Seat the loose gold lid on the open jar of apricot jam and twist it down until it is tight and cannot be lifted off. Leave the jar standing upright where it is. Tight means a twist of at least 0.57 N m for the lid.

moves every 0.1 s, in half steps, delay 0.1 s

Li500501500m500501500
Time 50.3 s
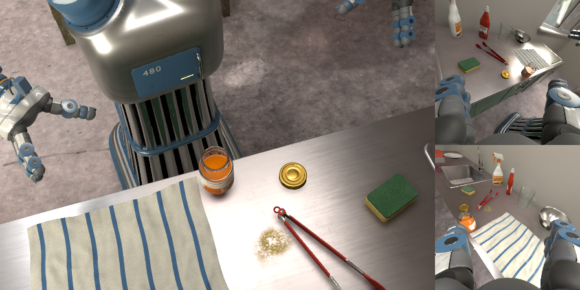C561 R420705366577542452452489413115t500428616i515570617m485570617e372629449 L567717437458539418413458525114t500572616i515429617m485429617e537643504

R505506503501498498500t500505500i500494500m500494500 L495504493501500498500t500495500i500506500m500506500
R516518509500494496500t500511500i500489500m500489500 L485510482501502494500t500488500i500512500m500512500
R527534513500488491500t500510503i500495502m500495502 L473518467501504489500t500488500i500511500m500511500
R536548518501484487500t500500499i500501499m500501499 L466526454501504487500t500490499i500511499m500511499
R546560521500480484500t500502499i500497499m500497499 L457534442503504483500t500494500i500503500m500503500
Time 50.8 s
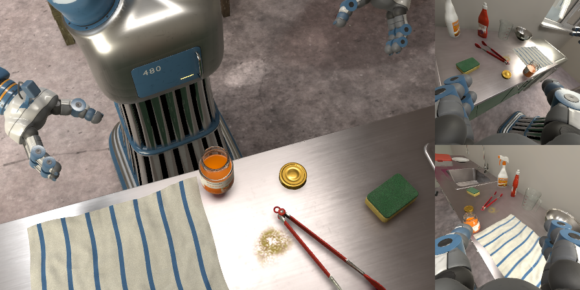C561 R426712368583537458458492410105t500437618i515564619m485564619e372632441 L561721430459542419411464527095t500560616i515442618m485442618e537643502

R554568526501478482500t500501499i500498499m500498499 L450538433503506479500t500493501i500506501m500506501
R558572528501476482500t500503499i500497499m500497499 L446540429504506477500t500498500i500502500m500502500
R557574529500474479500t500505501i500496501m500496501 L445542426504506477500t500497500
R557574529500474479500t500516502i500487502m500487502 L446544429504506477500t500487500i500510500m500510500
R558574528501476482500t500502500i500498500m500498500 L448546430504506477500t500499499i500501499m500501499
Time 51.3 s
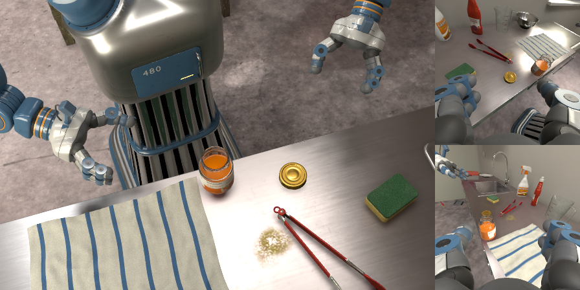C561 R443733376596520481481498402087t500445618i515555619m485555619e375649417 L546734409465554423406485532078t500550617i515449618m485449618e536645492

R555570524501476482500t500509500i500492500m500492500 L447550431501506478500t500495500i500505500m500505500
R550564521501478482500t500493498i500505498m500505498 L449556435501506478500t500504499i500498499m500498499
R541558516501482487500i500505499m500505499 L453562440504506477500i500498500m500498500
R534550512500484488500 L458566444504506477500
R527544508500486491500t500496499 L464570453503506479500t500502500
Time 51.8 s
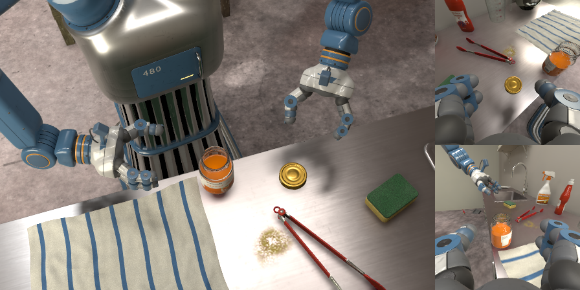C561 R454748381600507498498500400094t500441616i515558618m485558618e381672401 L534749393472561426407502537081t500552616i515449617m485449617e539654479

R523536504500490491500 L471570461502504480500
R517526503501492494500 L479564472502504485500
R511516501500494496500 L485556482502504488500
R506508501 L489548487500502491500
L491538488
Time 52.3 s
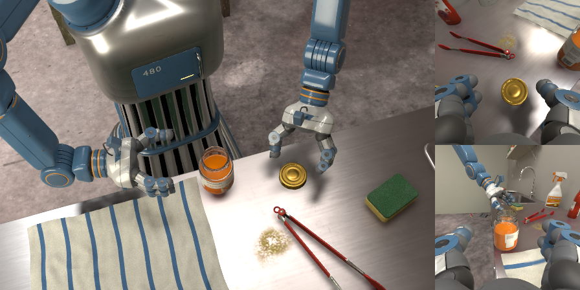C561 R458755381600502505505500400097t500440616i515559618m485559618e383682397 L528766385478566428410513541083t500554616i515448618m485448618e540665467

L493528492499500497500
L496520495
R499500502 L497510498
L498504499
hold
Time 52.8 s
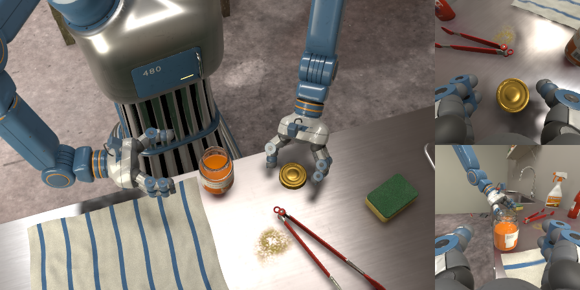C561 R458755381600502505505500400097t500440616i515559618m485559618e383682397 L527771384478566428410514541083t500554616i515448618m485448618e539668463

hold
hold
hold
hold
L501498503
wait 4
L498504499
L497506501
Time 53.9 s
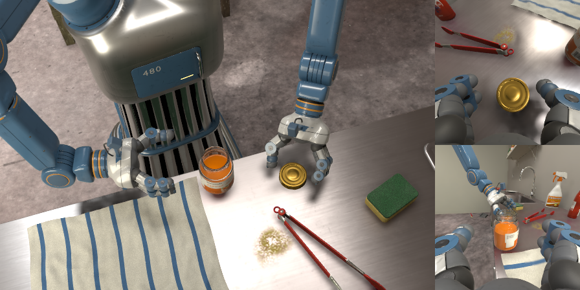C561 R458755381600502505505500400097t500440616i515559618m485559618e383682397 L527771384478566428410514540083t500554616i515448618m485448618e539669463

L497508501
L497508501
L497506501
L497508501
L498508499
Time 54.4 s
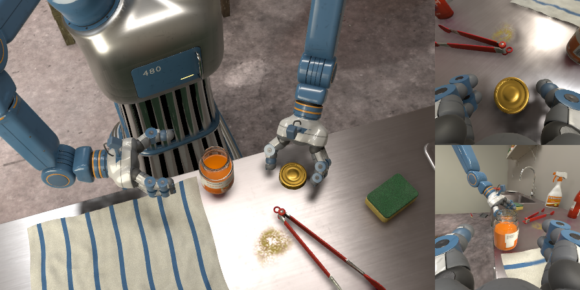C561 R458755381600502505505500400097t500440616i515559618m485559618e383682397 L526773384478566428410514540083t500554616i515448618m485448618e539670461

L500508500
L500508500
L499510502
L499510502
L500510500
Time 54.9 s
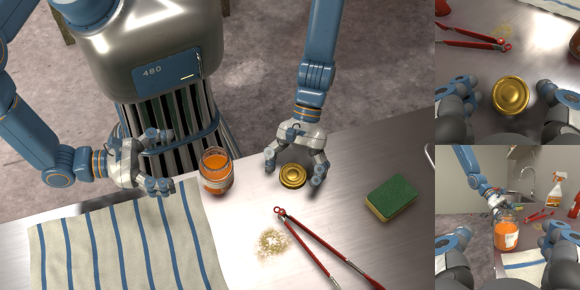C561 R458755381600502505505500400097t500440616i515559618m485559618e383682397 L526776384478566428410514540083t500554616i515448618m485448618e539672460

L500508500
L499500502
L502498501
hold
hold
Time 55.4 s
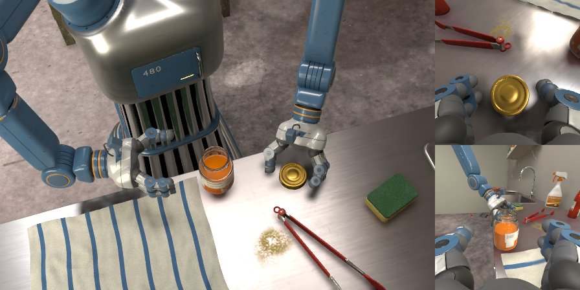C561 R458755381600502505505500400097t500440616i515559618m485559618e383682397 L526776384478566428410514541083t500553616i515448618m485448618e539672460

hold
hold
R513510501500498500500 L498502499t500497500i500503500m500503500
R528522499499494502500 Lt500491500i500508500m500509500
R542534498500490504500 L501504498t500488500i500512500m500512500
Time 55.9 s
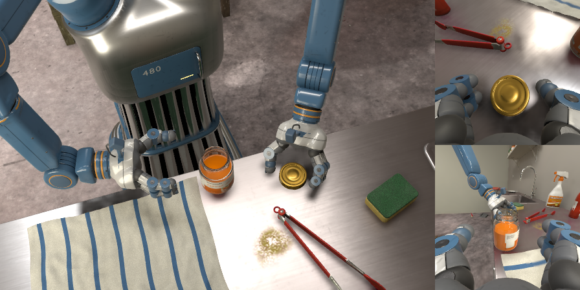C561 R462758381600502508508500400097t500440616i515559618m485559618e386684396 L526776384478566428410514541075t500550616i515452618m485452618e539672460

R551542499500490504500 Lt500488500i500512500m500512500
R556542502498490503500 L503504499t500498500i500501500m500501500
R556538502500490504500 L502504501t500495499i500504499m500504499
R551532503500490504500 L502506501t500491499i500507499m500507499
R544526504499492502500 Lt500489498i500509498m500509498
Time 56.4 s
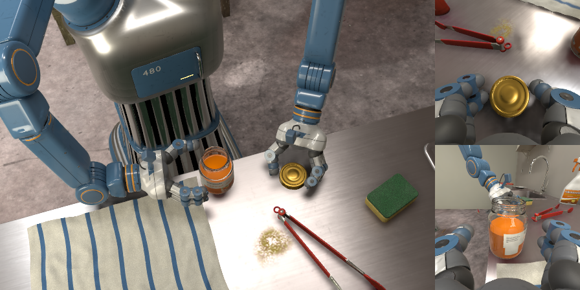C561 R475768381598506517517500401097t500440616i515559618m485559618e397695393 L526777383478566428410514541059t500542616i515460617m485460617e539673460

R537520504499494502500 L504506500i500507499m500507499
R531512506501494503500t500503500i500498500m500498500 L504508500t500490498i500506499m500509498
R522508505t500505500i500496500m500496500 Lm500510499
R514506503499498502500t500505500 Lt500492499
R507502499t500505500i500496500m500496500 Lt500494499i500500501m500508499
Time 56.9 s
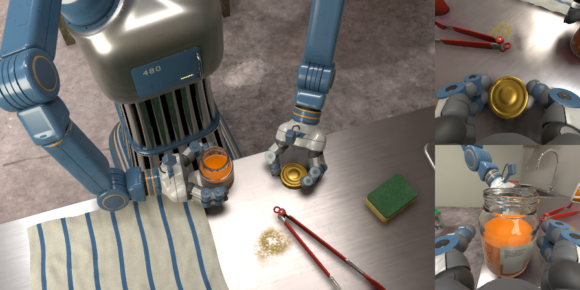C561 R483772382597507521521500402091t500443616i515557618m485557618e403699393 L526777383478566428410514541052t500538615i515468616m485460617e540673460

R503500499t500505500i500496500m500496500 Lt500496500i500498501m500508499
Rt500505500i500496500m500496500 Lt500497500m500507499
Rt500505500i500496500m500496500 Lt500494499i500500499m500510498
Rt500505500i500496500m500496500 Lt500492498i500502499m499511498
Rt500505500i500496500m500496500 L499498502
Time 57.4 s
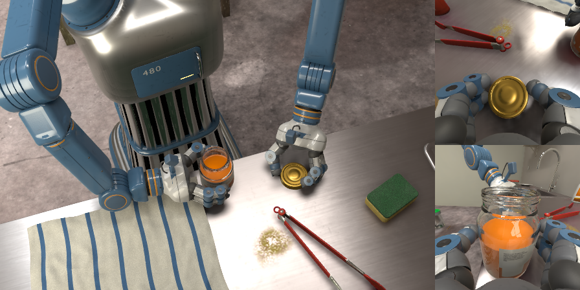C561 R483772382597507521522500402079t500450616i515551618m485551618e403699393 L526777383478566428410514541052t500539615i515468616m485460617e540673460

Rt500505500i500495500m500495500 L499482502t500491499i500502500m499512498
Rt500505500i500495500m500495500 L495458502501496498500i500502500m500512498
Rt500500501i500495500m500495500 L490436501501490498500
Rt500499500i500495500m500495500 L485418503501484498500m503513498
Rt500501500i500500499m500500499 L480406503498478499500
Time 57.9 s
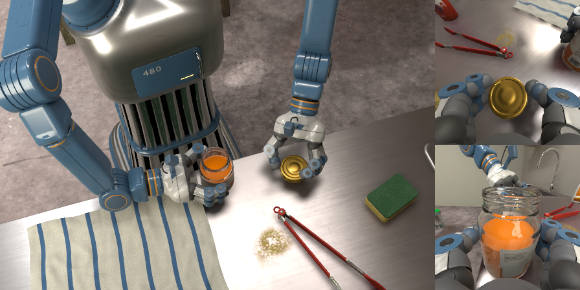C561 R483772382597507521521500402071t500452616i515545618m485546618e403699393 L524761384485567427406515532050t500537616i515470616m483459618e533661462

Rt500506499i500498500m500498500 L467408507498476499500
Rt500510499i500496500m500496500 L447416514501476498500
Rt500511499i500493500m500493500 L438438516501478498500
L439466514499482497500e411454492
Rt500510498i500491499m500491499 L442486514501484498500e398468478
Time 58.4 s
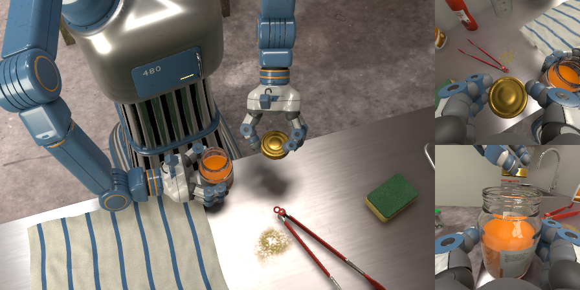C561 R483772382597507521522500402067t500456616i515546617m485546617e403699393 L511745387500566425402516514050t500537616i515470616m483459618e511641464

L444492515501486498500e366474469
Rm500491499 L441496515500486500500e335486468
L438498513500486500500m503514497e313504474
L439500512499486497500e308522487
L438504509499486497500e316538501
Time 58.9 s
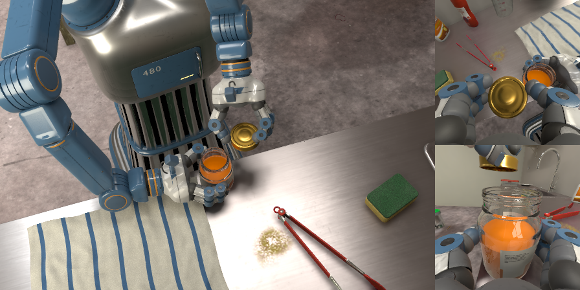C561 R483772382597507521522500402067t500456615i515545617m485546617e403699393 L494745391511566426401517500050t500537616i515470616m484459618e468639457

L443510507499490497500e344548509
L453514502498494499500e388546509
L469516499e429540504
L482516495e460530498
L490512494e480520496
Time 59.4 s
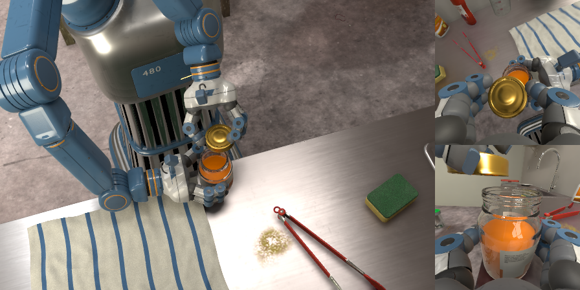C561 R483772382597507521521500402067t500456615i515545617m485546617e403699393 L485748391515566426402517496050t500537616i515470616m484459618e440650459

L495506497
hold
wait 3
L500500500
L500500496e494504499
L498498492e487510499
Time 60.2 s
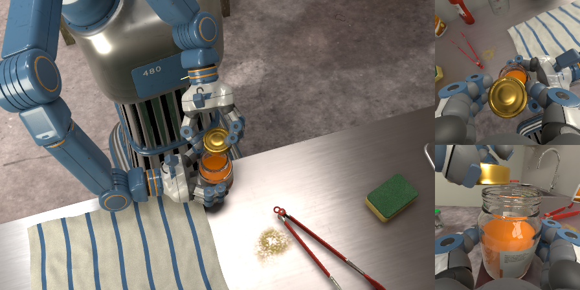C561 R483772382597507521521500402067t500456615i515545617m485546617e403698393 L485749390515566426402517496050t500537616i515470616m484459618e439651458

L496498491e486510501
L499498490e488510500
L499500490m504514497e489510499
L499500490e489510499
L499498490e488508500
